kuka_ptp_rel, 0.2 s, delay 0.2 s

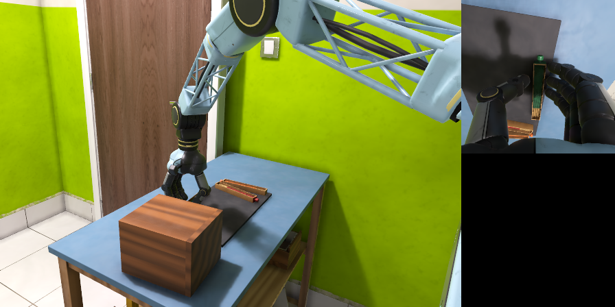R joints 7 65 -14 70 18 47 -40, 860 -211 825, 0 0 -100, 97 26 0, 32, tips 0 -29 176, 30 27 178, 0 27 178, -30 27 178. Torso joints 574. Camera 193 476 1315, 56 -76 -32, -79 -61 5

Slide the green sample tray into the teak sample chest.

PTP_REL {A1 0.02, A2 0.14, A3 0.02, A4 -0.12, A5 0.00, A6 -0.01, A7 0.01}
GRIP(32.2)
